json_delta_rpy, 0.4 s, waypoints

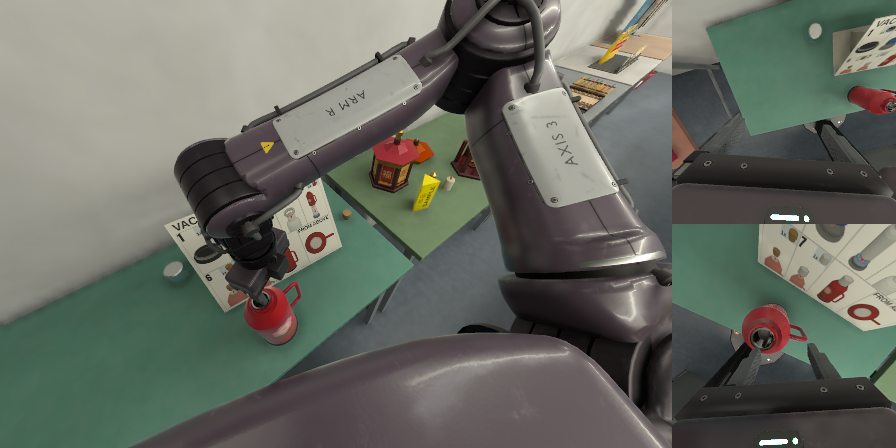R 343 47 247, 3 3 -100, 78 -63 1, 66. L 339 476 469, 0 0 -100, 0 -100 0, 110. Base. Head -18 52. Camera 126 -19 679, 58 -19 -79, -31 -95 0

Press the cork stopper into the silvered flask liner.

{"right": {"position": {"x": 86.0, "y": -116.5, "z": -12.7}, "rotation": {"roll": 3.8, "pitch": -2.9, "yaw": 3.4}, "grip": 0.53}, "left": {"position": {"x": 0.4, "y": -0.7, "z": 0.1}, "rotation": {"roll": 0.1, "pitch": -0.1, "yaw": 0.0}}, "base": {"forward": 0.0, "left": 0.1, "turn_left": 0.0}, "head": {"pan": 0.1, "tilt": 0.0}}
